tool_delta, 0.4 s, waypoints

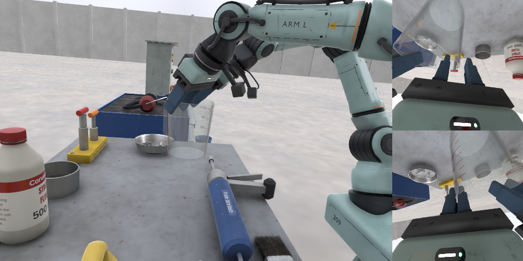R 3 106 685, -68 73 11, -22 -6 -97, 9. L -38 104 586, -47 80 38, -57 6 -82, 36. Camera 342, 2 27 96, 100 -8 0

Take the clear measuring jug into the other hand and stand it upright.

R501500500500500501491 L500500502501500499464
